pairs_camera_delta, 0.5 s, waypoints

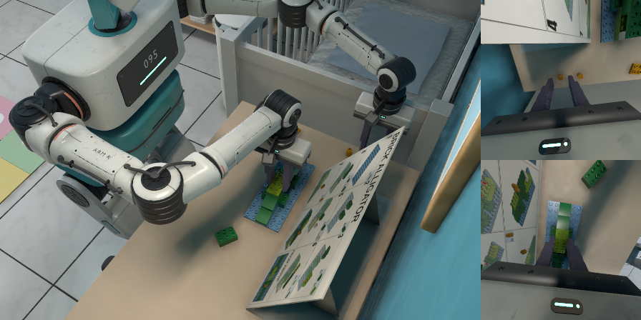R 93 54 1102, 4 61 80, -87 -37 32, 31. L 340 -24 1160, 3 61 79, -87 -37 32, 38. Base. Camera 977, -4 -61 -79

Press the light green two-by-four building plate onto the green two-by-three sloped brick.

R: position x=+1 y=+3 z=+6 rotation rx=+0.1 ry=+0.1 rz=+0.0 grip=-10 | base forward=+0 left=+0 turn_left=+0.0
